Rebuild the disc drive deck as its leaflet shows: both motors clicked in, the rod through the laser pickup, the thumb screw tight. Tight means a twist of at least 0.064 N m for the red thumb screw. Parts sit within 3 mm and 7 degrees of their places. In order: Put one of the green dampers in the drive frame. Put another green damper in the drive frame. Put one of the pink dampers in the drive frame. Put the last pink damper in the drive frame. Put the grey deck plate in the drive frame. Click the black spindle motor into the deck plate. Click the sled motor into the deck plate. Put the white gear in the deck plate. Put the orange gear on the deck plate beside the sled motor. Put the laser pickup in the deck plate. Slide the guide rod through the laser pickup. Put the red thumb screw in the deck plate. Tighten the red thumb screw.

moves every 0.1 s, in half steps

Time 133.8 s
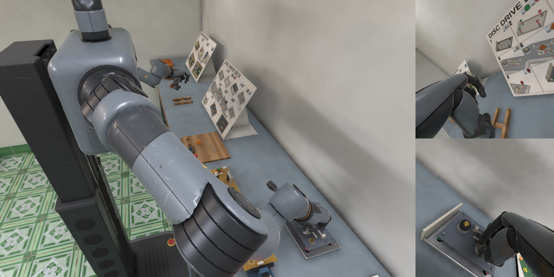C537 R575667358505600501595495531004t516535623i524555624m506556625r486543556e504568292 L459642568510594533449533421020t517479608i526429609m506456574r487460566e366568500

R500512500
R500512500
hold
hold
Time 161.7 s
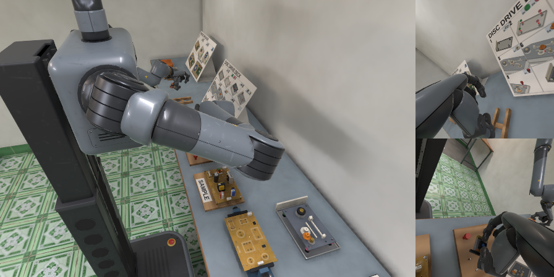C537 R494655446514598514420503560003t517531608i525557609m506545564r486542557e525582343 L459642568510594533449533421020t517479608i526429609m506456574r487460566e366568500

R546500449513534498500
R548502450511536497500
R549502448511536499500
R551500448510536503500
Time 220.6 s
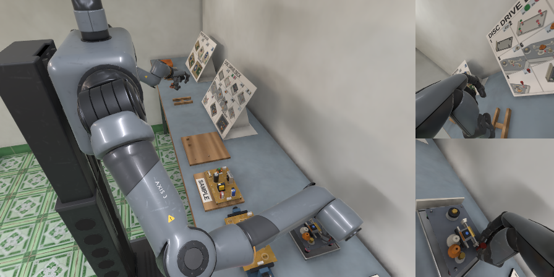C537 R588666350499600499572501569011t517532624i525560624m506559625r487540567e490604303 L459642568510594533449533421020t517479608i526429609m506456574r487460566e366568500

Ri500496500m500501499
Rt500507498i500499499m500496498
Rt501514497i500497498m500493498r500500498
R499500498500506500500t501513497r500500497
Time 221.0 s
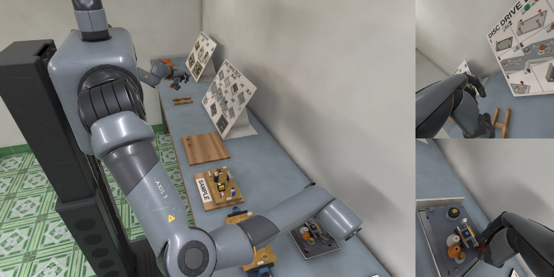C537 R588667350499600499573502569009t517533623i525559624m506558625r487540566e490604303 L459642568510594533449533421020t517479608i526429609m506456574r487460566e366568500

R500500500500540500500t501513496i500495498m500493497
R502502501500576500500m500492497r500500497
R501500502501598498500t501514496i500494498r500500497
R501500502501608498500t501515495i499493497m500491496
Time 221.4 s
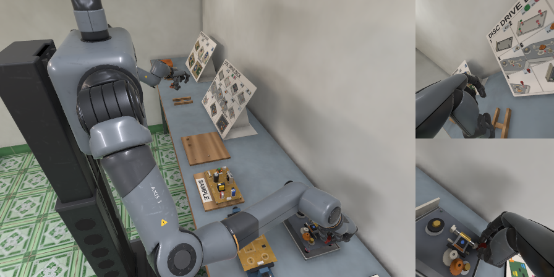C537 R588667350499600499598502519008t517534623i525559624m506558625r487540562e484612308 L459642568510594533449533421020t517479608i526429609m506456574r487460566e366568500

R503502503500612500500t502517494i499492497m500490495r500500497
R504502501500614500500
R504500501498614499500m500490496r500501497
R504500501498612499500t502516495i499494498m500491497
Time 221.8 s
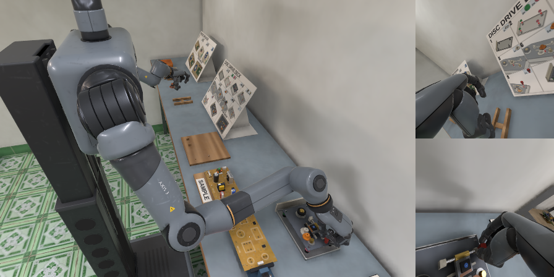C537 R589667350498600500580501440008t517533623i525558624m506558624r487541558e485621328 L459642568510594533449533421020t517479608i526429609m506456574r487460566e366568500

R501500502498580499500t501507498i500497499m500496498r500500499
R499500502498536499500t500499500i500501500m500500499r500499502
Ri500501500m500501500r500499502
Rt500499500i500502500m500501500
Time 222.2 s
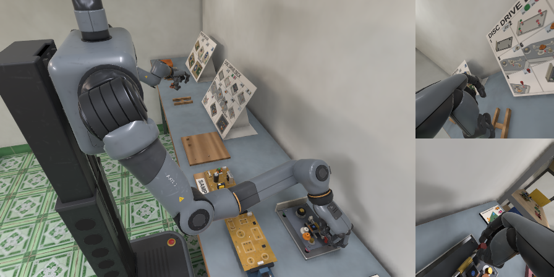C537 R589666350499600500562500422011t517531623i525560624m506559625r487540560e489621338 L459642568510594533449533421020t517479608i526429609m506456574r487460566e366568500

Rt500498500i500502500m500502500
Rt500496500i500504500m500504500
hold
Rt500499500m500504500r500500502
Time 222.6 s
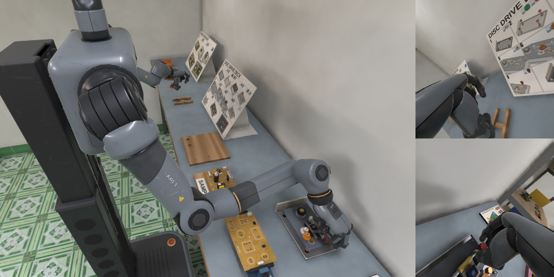C537 R589667350499600500562500422018t517528624i525563624m506563625r487540560e489621338 L459642569510594533449533421020t517479608i526429609m506456574r487460566e366568500

R500500500i500502500r500500504
R500500500500498500500m500502500r500500505
R500500500500466500500r500500504e486502464
R500500500500422500500r500500503
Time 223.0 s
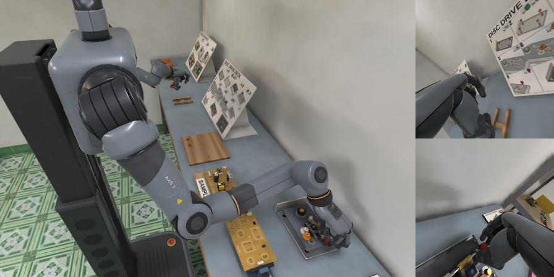C537 R589667350499600499575501434020t517529623i525565624m506565625r487540565e488621336 L459642569510594533449533421020t517479608i526429609m506456574r487460566e366568500

R497500497500396500500
R496498499502388501500t500499500e470480399
R496498499502388501500
R498498499502388501500
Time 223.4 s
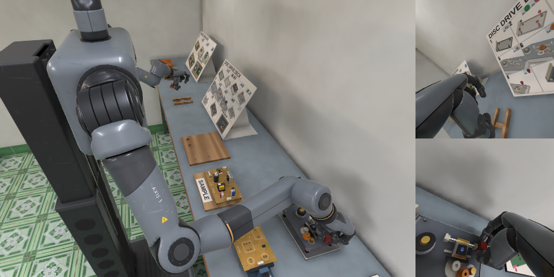C537 R588667350498600498600502509020t517528624i525565624m506565625r487540566e483617316 L459642568510594533449533421020t517479608i526429609m506456574r487460566e366568500

R498498499502390499500
R501496498502394499500
R501496498502420499500
R502494499502460499500
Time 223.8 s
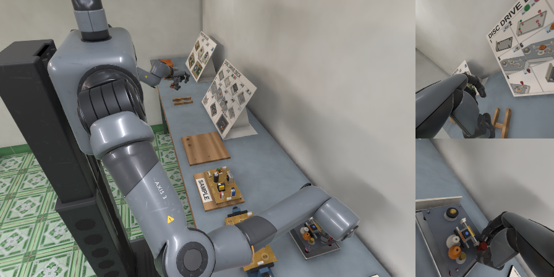C537 R588667349500600498574501568021t517528624i525565624m506565625r487540566e490604302 L459642568510594533449533421020t517479608i526429609m506456574r487460566e366568500

R500498500
hold
Rt500505500i500497501m500495500
hold
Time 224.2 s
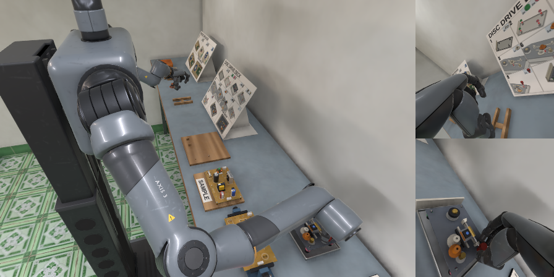C537 R588667350500600499573501569017t517530624i525564625m506563625r487540566e490603302 L459642569510594533449533421020t517479608i526429609m506456574r487460566e366568500

Rt500505500i500496500m500495500
Rt500504500i499494500m500494500
Rt500502500i499494500m500499500
Rt500499500i500496500
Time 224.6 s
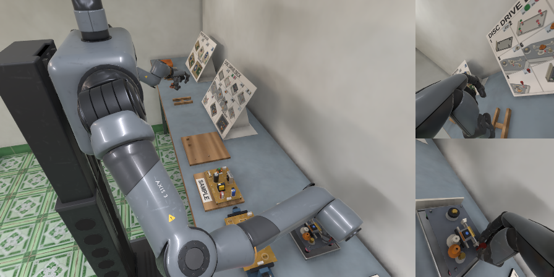C537 R588666350500600499573501569011t517532624i525559626m506560625r487540566e490603302 L459642568510594533449533421020t517479608i526429609m506456574r487460566e366568500

Rt501507498i500497498m500496498
Rt501513496i500495497m500493497r500500497
R498502499499522502500t501514496m500493497
R500500500500560500500i500494498m500493497r500500497
R501500502500588500500t501513496r500500497
